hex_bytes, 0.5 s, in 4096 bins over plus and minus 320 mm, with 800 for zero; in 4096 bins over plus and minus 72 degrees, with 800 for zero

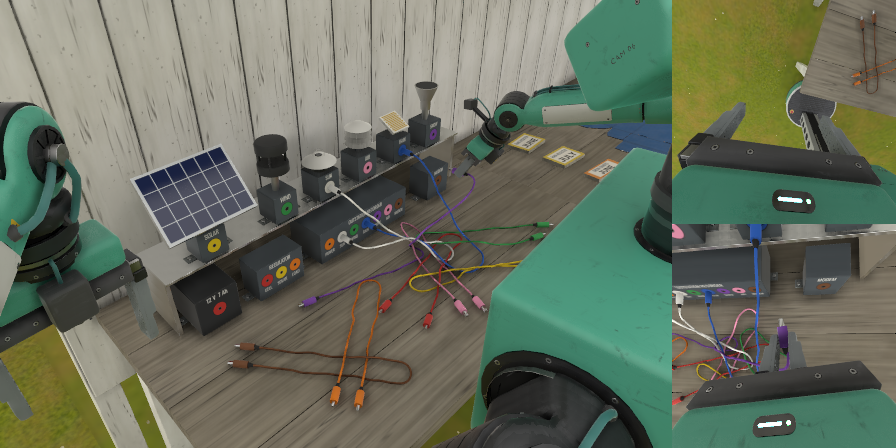R 287 647 1149, -40 86 31, 62 1 78, 13. L -243 361 317, -1 100 0, 68 0 73, 110. Base. Camera 814, -3 57 82, 100 5 0

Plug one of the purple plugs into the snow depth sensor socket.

964A1388C7988008ADFF7804804800800800800000800800800
